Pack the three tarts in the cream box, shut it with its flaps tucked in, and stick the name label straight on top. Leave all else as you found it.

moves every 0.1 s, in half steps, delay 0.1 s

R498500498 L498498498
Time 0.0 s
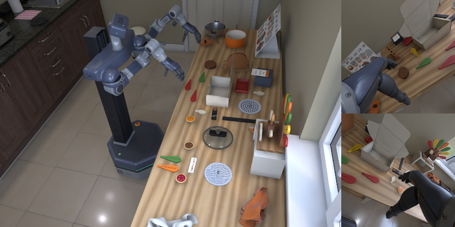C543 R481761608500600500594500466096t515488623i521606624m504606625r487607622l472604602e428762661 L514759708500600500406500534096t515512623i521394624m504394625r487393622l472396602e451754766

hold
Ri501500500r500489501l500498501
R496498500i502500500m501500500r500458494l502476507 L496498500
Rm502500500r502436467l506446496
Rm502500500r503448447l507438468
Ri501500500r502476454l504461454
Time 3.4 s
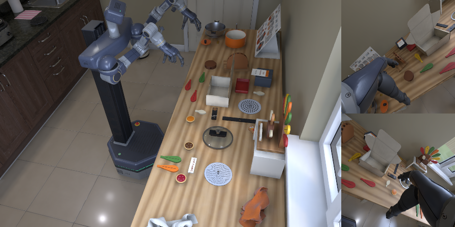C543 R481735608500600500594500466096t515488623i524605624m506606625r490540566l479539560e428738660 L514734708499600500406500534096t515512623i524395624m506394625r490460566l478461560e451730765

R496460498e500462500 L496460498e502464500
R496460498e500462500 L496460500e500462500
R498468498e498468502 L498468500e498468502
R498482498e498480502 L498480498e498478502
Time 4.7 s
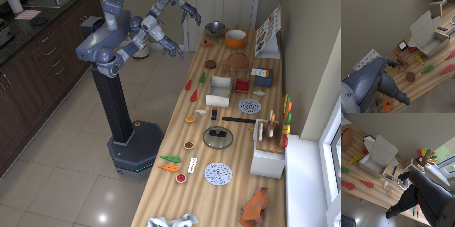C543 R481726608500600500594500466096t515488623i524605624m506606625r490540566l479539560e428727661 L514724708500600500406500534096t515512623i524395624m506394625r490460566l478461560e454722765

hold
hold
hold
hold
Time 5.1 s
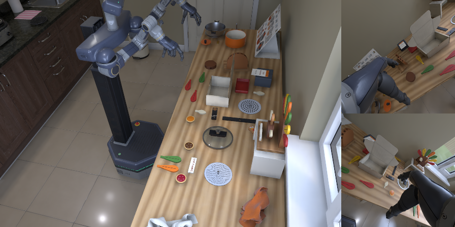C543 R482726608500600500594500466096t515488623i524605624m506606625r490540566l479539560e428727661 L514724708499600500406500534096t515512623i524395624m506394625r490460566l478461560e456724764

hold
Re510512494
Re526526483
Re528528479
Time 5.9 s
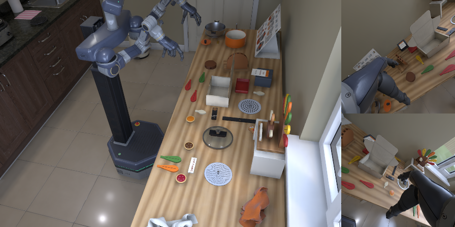C543 R482726608500600500594500466096t515488623i524605624m506606625r490540566l479539560e433731657 L514724707499600500406500534096t515512623i524395624m506394625r490460566l478461560e456724764

hold
hold
B506500503
B518500508
B531500514
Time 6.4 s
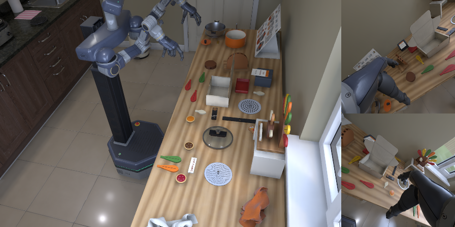C543 R482725608500600500594500466096t515488623i524605624m506606625r490540566l479539560e433731657 L514724708500600500406500534096t515512623i524395624m506394625r490460566l478461560e456724764

B541501517
B545501519
B542500518
B533500514
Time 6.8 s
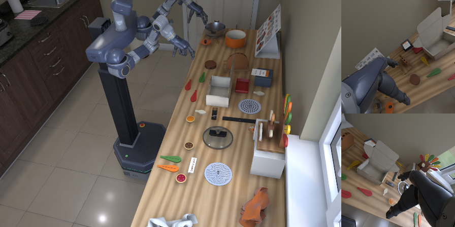C543 R501726607500600500596500471096t515488623i524605624m506606625r490540566l479539560e449731655 L528724709500600500404500529096t515512623i524395624m506394625r490460566l478461560e466724762

B520500509
hold
hold
hold
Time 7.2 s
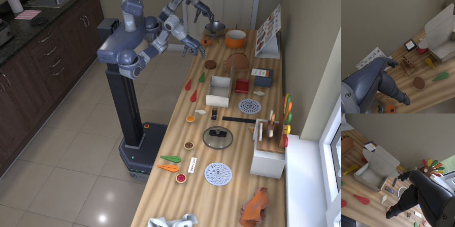C543 R512726607499600500597501474096t515488623i524605624m506606625r490540566l479539560e458731653 L536724710499600500403499526096t515512623i524395624m506394625r490460566l478461560e472724761

hold
hold
hold
hold
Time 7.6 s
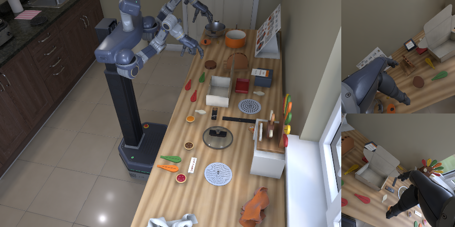C543 R511726608500600500597500474096t515488623i524605624m506606625r490540566l479539560e458731653 L535724710499600500403500526096t515512623i524395624m506394625r490460566l478461560e472724761

hold
hold
hold
E496503
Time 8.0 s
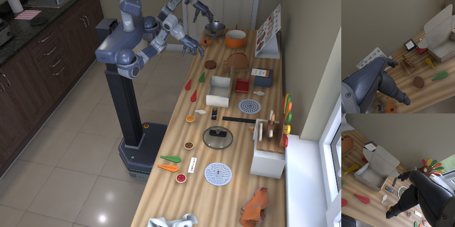C543 R511726608500600500597500474096t515488623i524605624m506606625r490540566l479539560e458731653 L535724710500600500403500526096t515512623i524395624m506394625r490460566l478461560e472724761

E476514
E446532
E420547
E410553
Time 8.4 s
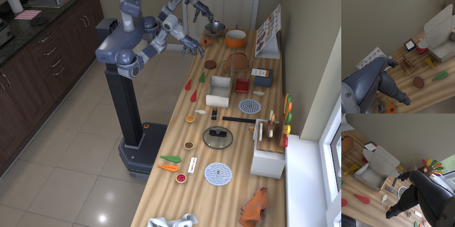C543 R511726608500600500597500474096t515488623i524605624m506606625r490540566l479539560e458731653 L535724710499600500403500526096t515512623i524395624m506394625r490460566l478461560e472724761

E422546
E450529
hold
hold
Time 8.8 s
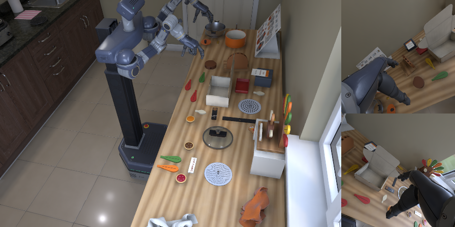C543 R511726608500600500597500474096t515488623i524605624m506606625r490540566l479539560e458731653 L535724710500600500403500526096t515512623i524395624m506394625r490460566l478461560e472724761

hold
hold
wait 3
R499498496
R503498490499502498500
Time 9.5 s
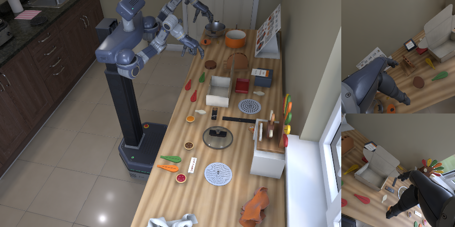C543 R511726608500600500597500474096t515488623i524605624m506606625r490540566l479539560e458731653 L535724710500600500403500526096t515512623i524395624m506394625r490460566l478461560e472724761

R506496483498504494500e514510491
R510494477495506493500e523518483
R516492468495508491500e528520479
R519490461493510488500e532524473
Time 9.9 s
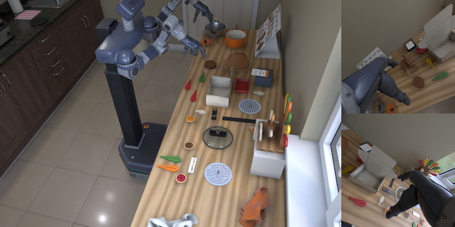C543 R514725604503600497595496471096t515488623i524605624m506606625r490540566l479539560e461733651 L535724710500600500403500526096t515512623i524395624m506394625r490460566l478461560e472724761

R522490455491512486500e535528468
R523488448489512487500e540530459
R526488443489512487500e544534451
R525490437486514486500e546540440
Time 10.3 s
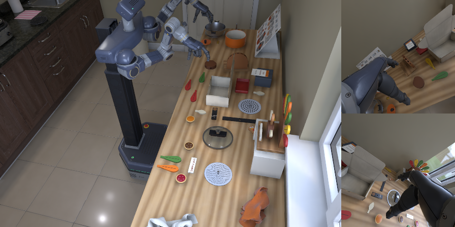C543 R520722593512599489592484463096t515488623i524605624m506606625r490540566l479539560e469739643 L535724710500600500403500526096t515512623i524395624m506394625r490460566l478461560e472724761

R525490431484514485500e542544435
R524492427482514487500e540546425
R523496425482512487500e536546416
R521500421481512490500e531550411
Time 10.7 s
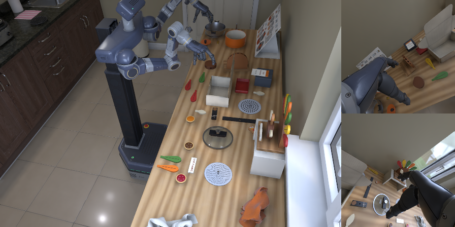C543 R526720577520595475585470456096t515488623i524605624m506606625r490540566l479539560e479747629 L535724710500600500403500526096t515512623i524395624m506394625r490460566l478461560e472724761

R518506418482512492500e522550406
R516514417481510494500e513552399
R513520416481508496500e503550394
R510530415485506499500e491550398
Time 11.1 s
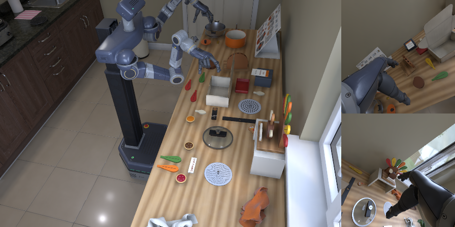C543 R531722558522589459580460455096t515488623i524605624m506606625r490540566l479539560e484758607 L535724710500600500403500526096t515512623i524395624m506394625r490460566l478461560e472724761

R506540414488506502500e481550398
R500550415489506506500e470550398
R493558415492504507500e457550403
R486568418497502508500e447548411
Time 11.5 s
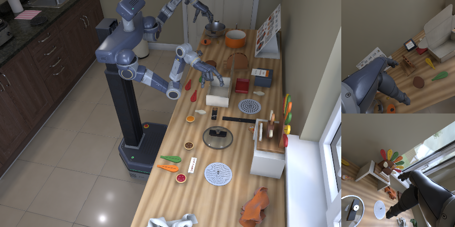C543 R532732539516585450579458455096t515488623i524605624m506606625r490540566l479539560e480770584 L535724710500600500403500526096t515512623i524395624m506394625r490460566l478461560e472724761

R480576420502502510500e440546420
R474584424506504511500e434542429
R467588431508504510500e430542439
R461592438512502510500e426540451
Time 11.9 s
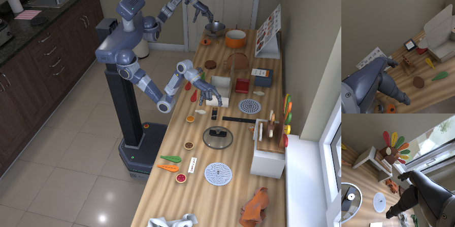C543 R528750522508587451581466452096t515488623i524605624m506606625r490540566l479539560e467780566 L535724710500600500403500526096t515512623i524395624m506394625r490460566l478461560e472724761

R456592446516502509500e426534462
R451592456518504508500e427532470
R450590465519504506500e428530480
R451586472521504505500e432526489
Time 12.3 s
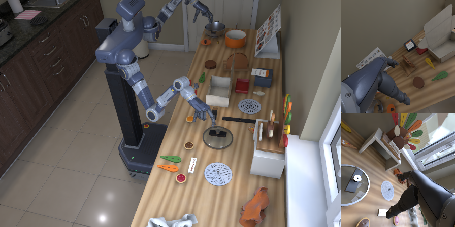C543 R518772511501593462582478447096t515488623i524605624m506606625r490540566l479539560e450788557 L535724710500600500403500526096t515512623i524395624m506394625r490460566l478461560e472724761

R452582480523504504500e438522496
R453576488522506502500e444522500
R456568495522506500500e448520505
R461558500521504499500e456516508
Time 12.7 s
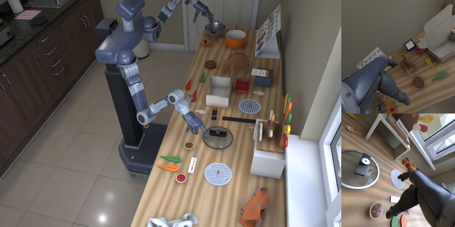C543 R507790508498598479580489441096t515488623i524605624m506606625r490540566l479539560e436794556 L535724710499600500403500526096t515512623i524395624m506394625r490460566l478461560e472724761

R465550503519504499500e461512510
R470544505516506498500e468510510
R474536505516506496500e474508510
R479528506514504497500e480506510
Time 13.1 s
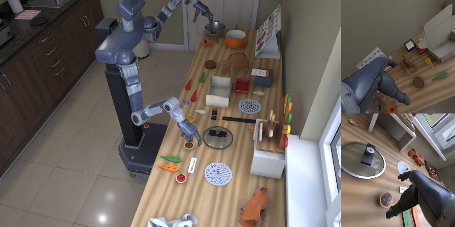C543 R500801510499600493578496437096t515488623i524605624m506606625r490540566l479539560e426797558 L535724710500600500403500526096t515512623i524395624m506394625r490460566l478461560e472724761

R485520506510502498500e486504508
R489514504506502500500e491504504
R493508503
R496502501502500499500
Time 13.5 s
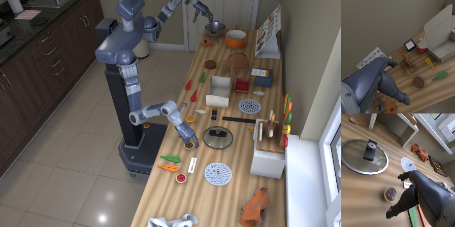C543 R497805511500600500576500435096t515488623i524605624m506606625r490540566l479539560e423798560 L535724710500600500403500526096t515512623i524395624m506394625r490460566l478461560e472724761

hold
hold
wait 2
R496498500
hold
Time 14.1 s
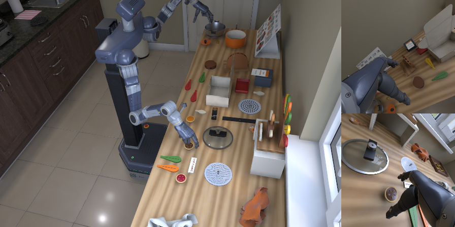C543 R497806511500600500576500435096t515488623i524605624m506606625r490540566l479539560e423798560 L535724710500600500403500526096t515512623i524395624m506394625r490460566l478461560e472724761

hold
hold
R499504498t500507501i500489501m500493500
R501510497t500512501i500485501m500488500
R501514497t500512501i500486500m500488500
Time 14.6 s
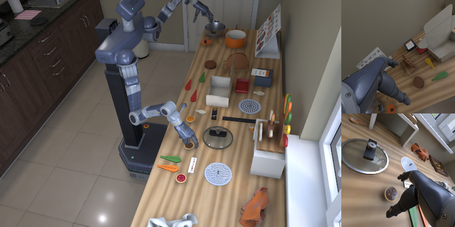C543 R497806511500600500576500435094t515491624i524599626m506603625r490540566l479539560e422798560 L535724710500600500403500526096t515512623i524395624m506394625r490460566l478461560e472724761

R499514498t500513500i500489500m500488500
R499516498t500512500i500488500m500488500
R499516498t500513500i500487500m500488500
R499516498t500513500i500490500m500488500
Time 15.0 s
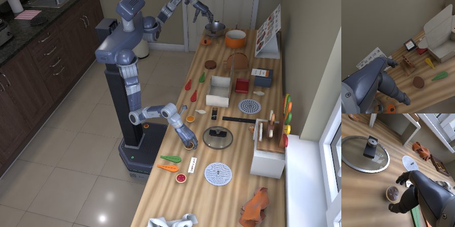C543 R498810510500600500576500435062t515507624i524583625m506587625r490540566l479539560e422799562 L535724710500600500403500526096t515512623i524395624m506394625r490460566l478461560e472724761

R497518499i500495500m500490500
R498516501t500503500i500498500m500495500
R498516501t500499500m501500500
R498520501t500503500i500497500m500500499r500501498l500500498
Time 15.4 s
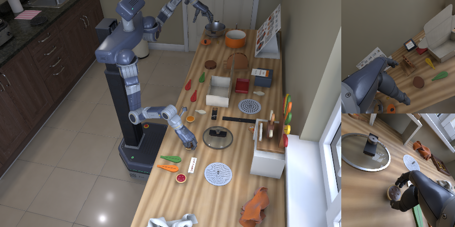C543 R498812510500600500576499435046t515516624i524576625m506576625r490540566l479539560e421800564 L535724710500600500403500526096t515512623i524395624m506394625r490460566l478461560e472724761

R498520501t501506499i500495499m500499499r500500497l500500497
R497518499501500502500r500500497
R497516499r500500497l501500497
Rt501508500i499495500m500498500r500500497
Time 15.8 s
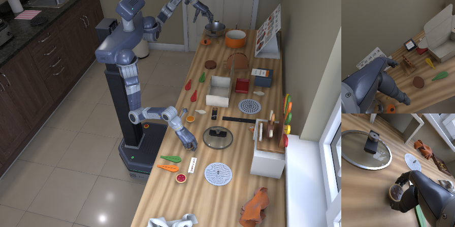C543 R498816510500600500576500435047t515514624i524576625m506577625r490540563l479539557e421800565 L535724710499600500403500526096t515512623i524395624m506394625r490460566l478461560e472724761

hold
Rt501507500i499495500m500498500r500500497l500500498
hold
hold
Rr500501498l500501498
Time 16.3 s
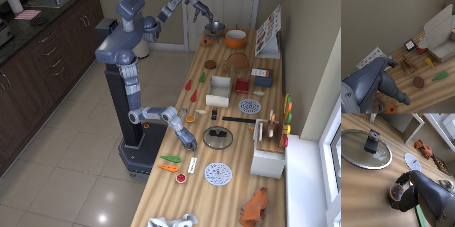C543 R498816510500600500576500435046t515515624i524576626m506577625r490540559l479539554e421800565 L535724710500600500403500526096t515512623i524395624m506394625r490460566l478461560e472724761

hold
hold
Rr500502499l500501499
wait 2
R500482504
R504462511
R515450535
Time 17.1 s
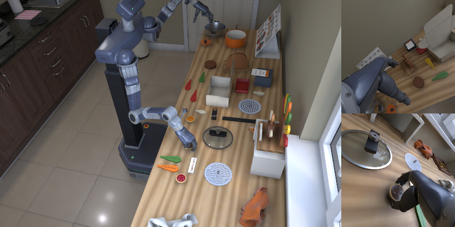C543 R498814511500600500576500435046t515515624i524576626m506577625r490542557l478541552e421800565 L535724710500600500403500526096t515512623i524395624m506394625r490460566l478461560e472724761

R527450560
R536458578500496500500
R540466588500492500500e522492490
R541470591500490500500
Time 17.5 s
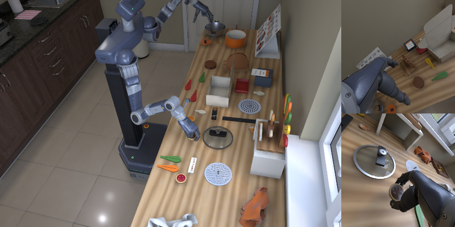C543 R504804523500600500577500436046t515515624i524576626m506577625r490542557l478541552e425799563 L535724710500600500403500526096t515512623i524395624m506394625r490460566l478461560e472724761

R541474591500488500500
R541476591502486499500
R543478591502486499500
R544480593500486500500
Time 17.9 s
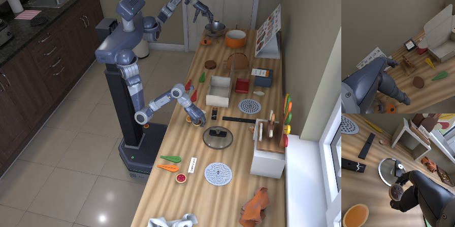C543 R513798543500600499582500443046t515515624i524576626m506577625r490542557l478541552e432797561 L535724710500600500403500526096t515512623i524395624m506394625r490460566l478461560e472724761

R544480593500484500500e548480490
R541482591502484499500e550478492
R541484591502484499500
R544484593500482500500
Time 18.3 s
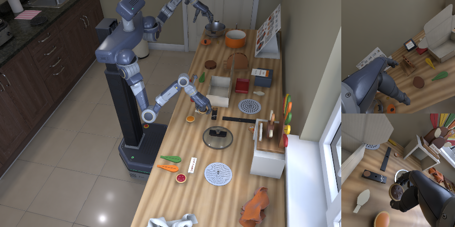C543 R524794564500600499588500453046t515515624i524576626m506577625r490542557l478541552e443793560 L535724710500600500403500526096t515512623i524395624m506394625r490460566l478461560e472724761

R544484593500482500500
R543486591502484499500
R543486591502484499500
R544488593502482499500
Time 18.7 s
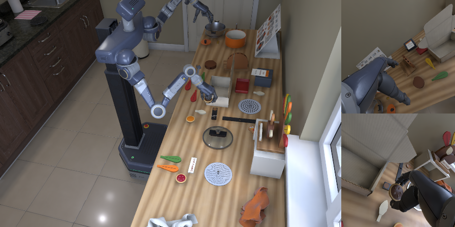C543 R534791585499600499594500465046t515515624i524576626m506577625r490542557l478541552e456788563 L535724710500600500403500526096t515512623i524395624m506394625r490460566l478461560e472724761

R544488593501484497500e553466527
R543490591499486498500
R543492591500486500500
R543492591502486499500
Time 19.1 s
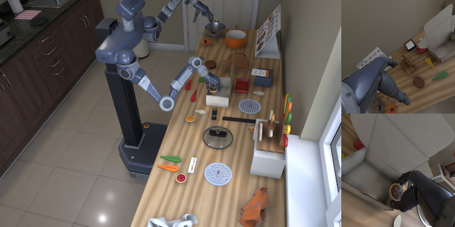C543 R544789606500600499597500477046t515515624i524576626m506577625r490542557l478541552e468780570 L535724710500600500403500526096t515512623i524395624m506394625r490460566l478461560e472724761

R543494591501486497500
R542498587501488497500
R537502580502492499500
R527510560502494499500
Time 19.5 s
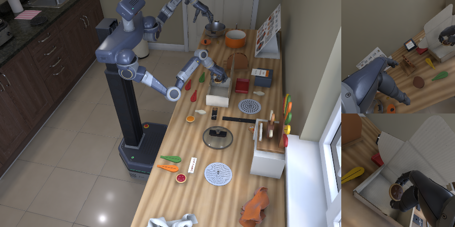C543 R554788627499600499599500487046t515515624i524576626m506577625r490542557l478541552e478772581 L535724710500600500403500526096t515512623i524395624m506394625r490460566l478461560e472724761

R519514538501496497500e512484521
R508510516
R501502502
hold
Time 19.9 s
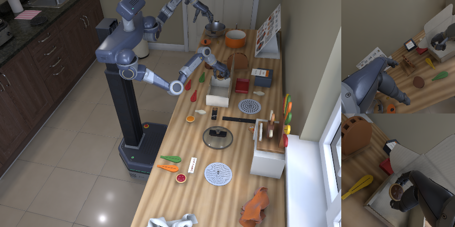C543 R559791637500600500600500490046t515515624i524576626m506577625r490542557l478541552e481768587 L535724710500600500403500526096t515512623i524395624m506394625r490460566l478461560e472724761

hold
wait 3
R497498497
hold
hold
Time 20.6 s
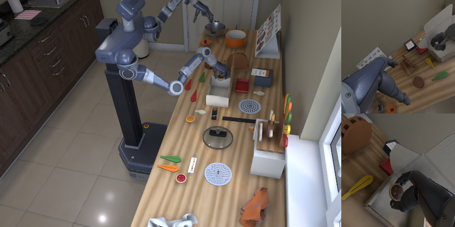C543 R559791637500600500600500490046t515515624i524576626m506577625r490542557l478541552e481768587 L535724710499600500403500526096t515512623i524395624m506394625r490460566l478461560e472724761

hold
R500520496
R502542495
R503564497
R501576497
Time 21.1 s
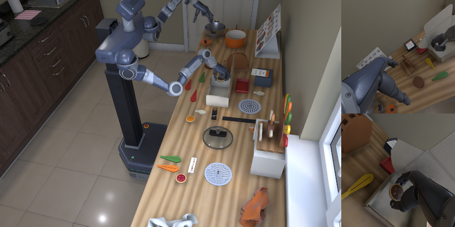C543 R560795636500600500600500490046t515515624i524576626m506577625r490542557l478541552e480770587 L535724710500600500403500526096t515512623i524395624m506394625r490460566l478461560e472724761

R497576499
R497564499
R497542499
R497524499
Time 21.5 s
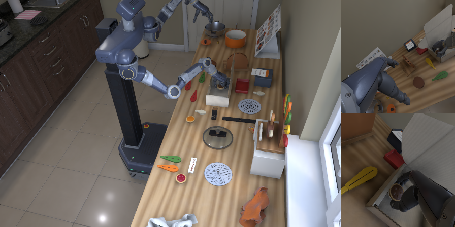C543 R560812636500600500600500490046t515515624i524576626m506577625r490542557l478541552e475776587 L535724710499600500403500526096t515512623i524395624m506394625r490460566l478461560e472724761

R497510499
Rt502507499i499494499m500498500r499500500
hold
hold
